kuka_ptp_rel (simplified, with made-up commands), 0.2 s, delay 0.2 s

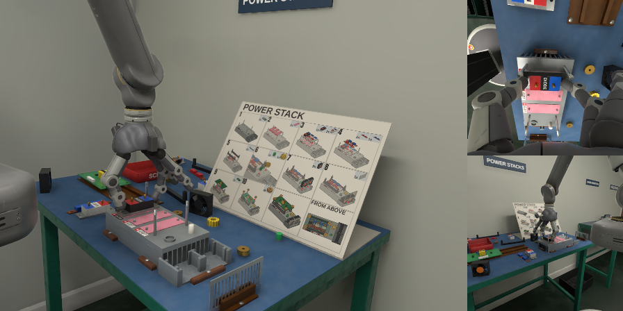R joints -9 20 -6 131 -5 34 6, 457 25 84, 0 0 -100, 97 -25 0, 66, tips 0 -46 176, 30 122 159, 0 43 178, -30 123 158. Torso joints 747. Base. Camera -134 -564 391, 84 49 -24, 51 -86 6

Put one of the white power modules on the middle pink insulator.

PTP_REL {A1 -0.36, A2 -2.49, A3 -0.31, A4 -0.42, A5 -1.50, A6 3.39, A7 -0.57}
GRIP(66.5)
